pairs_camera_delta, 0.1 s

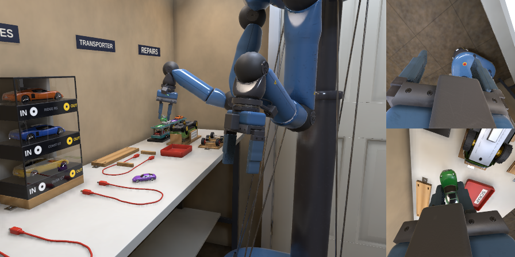R -138 -56 1408, -16 97 20, 98 14 12, 30. L 110 82 699, -11 99 6, -41 -10 91, 94. Base. Camera 356, -1 -98 -19

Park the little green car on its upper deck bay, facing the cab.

R: position x=-16 y=-10 z=+59 rotation rx=+0.0 ry=+10.6 rz=+0.5 grip=-7 | base forward=+0 left=+0 turn_left=+0.0
